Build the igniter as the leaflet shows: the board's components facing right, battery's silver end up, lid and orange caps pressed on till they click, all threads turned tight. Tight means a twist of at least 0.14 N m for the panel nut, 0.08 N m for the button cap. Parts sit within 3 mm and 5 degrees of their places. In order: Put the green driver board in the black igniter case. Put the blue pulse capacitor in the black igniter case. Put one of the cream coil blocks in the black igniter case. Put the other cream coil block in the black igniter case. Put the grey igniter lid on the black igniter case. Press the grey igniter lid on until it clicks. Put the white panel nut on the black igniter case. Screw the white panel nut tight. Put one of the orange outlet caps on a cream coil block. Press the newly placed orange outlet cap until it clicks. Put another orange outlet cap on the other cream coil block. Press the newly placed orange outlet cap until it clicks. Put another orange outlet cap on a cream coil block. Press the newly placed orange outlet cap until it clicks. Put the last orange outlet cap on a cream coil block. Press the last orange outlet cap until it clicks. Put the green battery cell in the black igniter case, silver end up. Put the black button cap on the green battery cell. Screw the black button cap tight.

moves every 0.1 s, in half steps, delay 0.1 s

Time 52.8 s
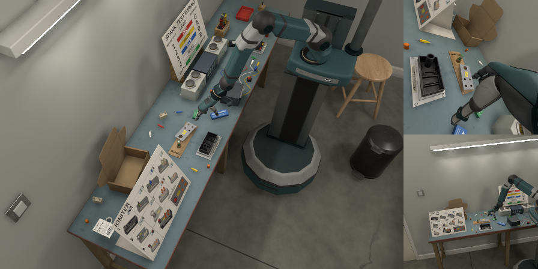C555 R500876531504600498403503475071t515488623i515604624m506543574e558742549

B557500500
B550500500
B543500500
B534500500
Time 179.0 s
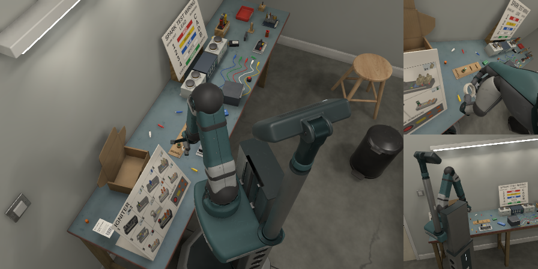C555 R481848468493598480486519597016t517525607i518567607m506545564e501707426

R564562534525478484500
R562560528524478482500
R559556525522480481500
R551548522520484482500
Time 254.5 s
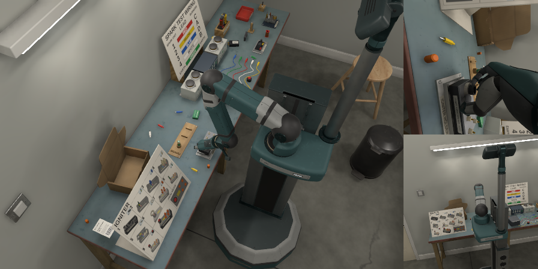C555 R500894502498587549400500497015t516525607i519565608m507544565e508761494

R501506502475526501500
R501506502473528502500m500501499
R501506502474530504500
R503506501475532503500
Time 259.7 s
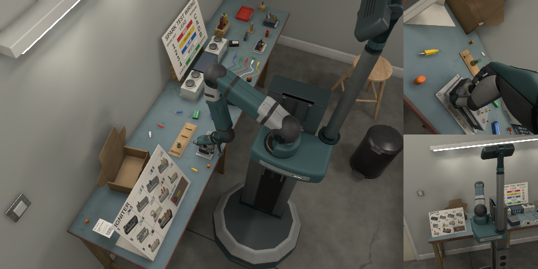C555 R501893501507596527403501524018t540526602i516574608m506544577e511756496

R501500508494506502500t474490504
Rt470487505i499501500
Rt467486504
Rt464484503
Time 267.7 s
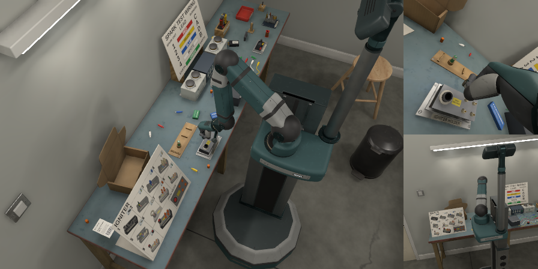C555 R501881509501600502421500561000t529550585i517549625m506544577e520741498

Rt493496496
R501510502t497499498m500500499
R499528503t498499498
R498538505
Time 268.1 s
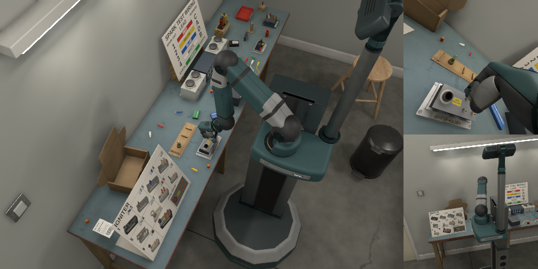C555 R501884509501600502421500561000t522545582i517549625m506544575e519743499

R497530503
R499518503i500499500
R500512500
R500512500
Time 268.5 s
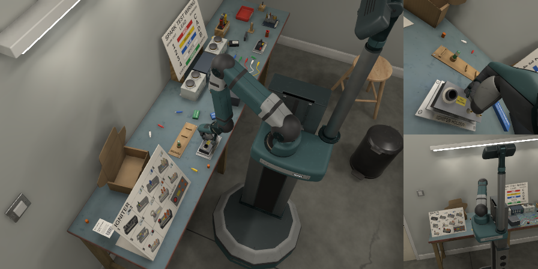C555 R501889510501600502421500561000t522544581i517547624m506544574e518748500

R498508501
R496506501
R496504501
R496504501
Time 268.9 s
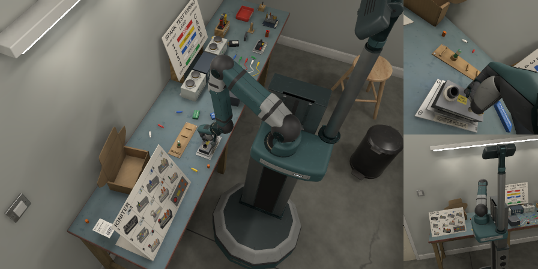C555 R500890510501600502421500561000t522544581i517547624m506544574e517750501

R498506501
R498506501
R500508500
R500510500
hold
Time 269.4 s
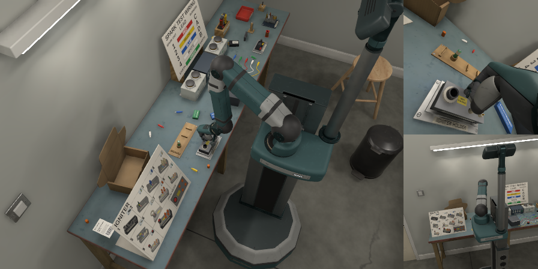C555 R499891511501600502421499561000t521544581i518544623m506544574e517750501

hold
Ri499504501
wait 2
R501494497i499507502
R502476495i499508503
R503456486498500501500i499504501
R506444476i500502501
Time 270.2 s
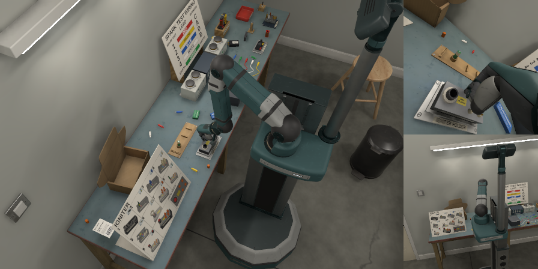C555 R500888510501600502421500561000t521544581i517548625m506544574e518745499

R506444472496500501500i500499500
R504452473496500501500i500501500
R502470482
hold
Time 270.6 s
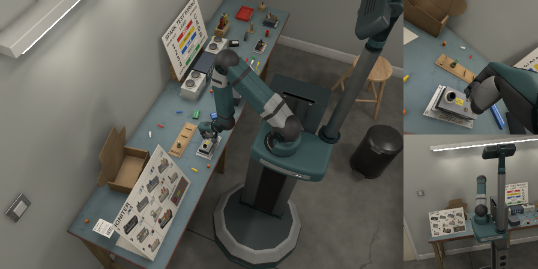C555 R501877504500600500421500561000t521544581i517548624m506544574e521736494

hold
hold
hold
R502500499i500498500
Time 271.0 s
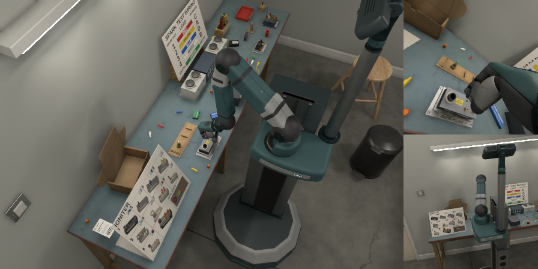C555 R501876504500600500420500561000t521544581i517548624m506544574e521735493

Rt499500507i499506502
Rt498492529i498523505
Rt495468542i497544502
Rt495449535i499544499
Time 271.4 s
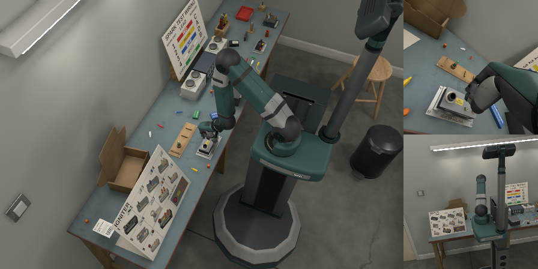C555 R501876504500600500420500561004t519537608i515569629m506544574e521735494

Rt496454516i500537495
Rt499471501
Rt499487498
hold
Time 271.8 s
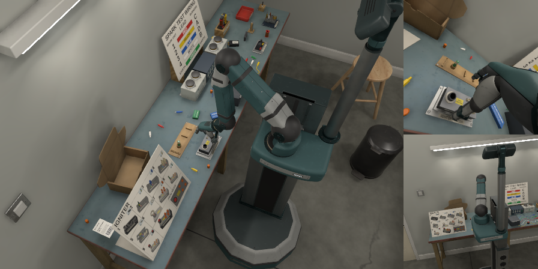C555 R501876504500600500420500561069t516490624i515605624m506544574e521735494

hold
R499504498504494499500t500507502i500494502
R499510498507490497500t500515502i500489502
R499514496509486496500i500488501
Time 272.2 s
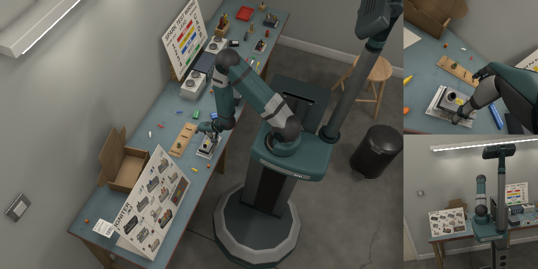C555 R501877504501600502418500558063t515493624i515600625m506544574e520737494

R499516496511484496500t500510500i500489498
R499516496511482496500i500490492
R498516494511482496500i500487483
R498516494511482496500t500499497i501489484
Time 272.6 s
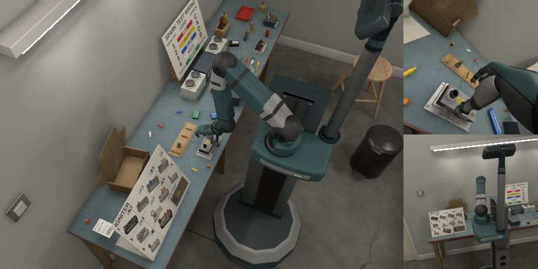C555 R501880503503599510411498547044t515505625i515583618m506544574e518741494

R500518496511482496500t500504494i501492490
R500518496513482495500t501510486i501497497
R500518494513482495500t500511484i500498500
R498516494511482496500t501510487
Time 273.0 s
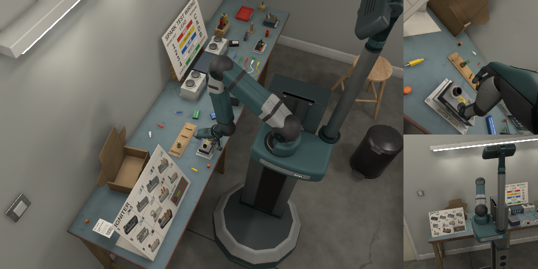C555 R501884503505598520406498534031t516514613i516575608m506544574e515745494

R498516494511482496500t499500501i500497499
R499516496514482497500t500503504i501493498m500500497
R500518496514482497500t500501498i500499500m500500499
R500518496511484496500t500505495i500497499m500500499
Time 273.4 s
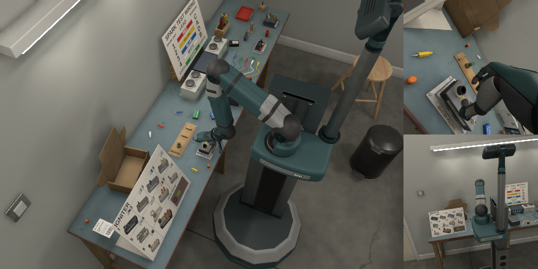C555 R500888502504595530402498521024t516518612i517571607m506544573e512750494

R500516494511484496500t501509494i501494498m500500497
R499512496509486496500t500500498i499503501m500500501
R499512496507488497500i499505501m500500502
Rt500496500
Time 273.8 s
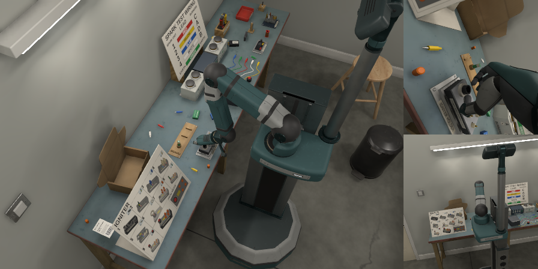C555 R500891502504593537401500511022t516521607i517572607m506543573e510754494

R500502500502498499500
R502500499
hold
hold
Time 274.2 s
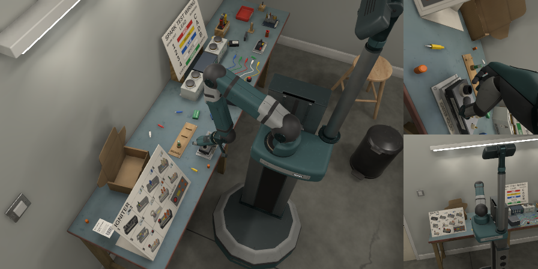C555 R500891502504593538400500510025t516519607i516574607m506544574e510755494

hold
R500514500
R501528497t501504500i501495501
R501522497
hold
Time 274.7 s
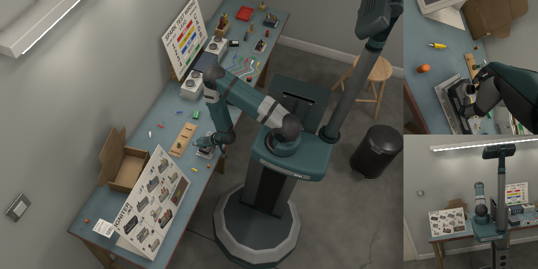C555 R500894501504593538400500510022t517521607i517572607m506544574e509759494

Rt500502500i501495500
Rt499497500
Ri500495500
Ri501495501
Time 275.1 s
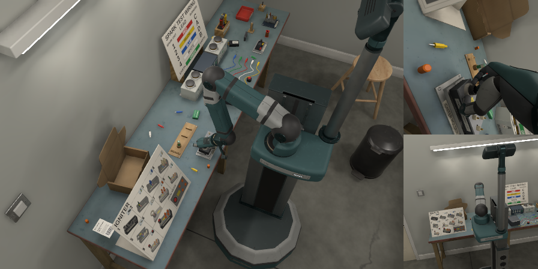C555 R500894501503593538400500510019t516522607i517569607m506544574e509759494

hold
Ri500495501
Rt500503499i500498499
Rt501509498i501493497m500500497
Rt501514496i502489494
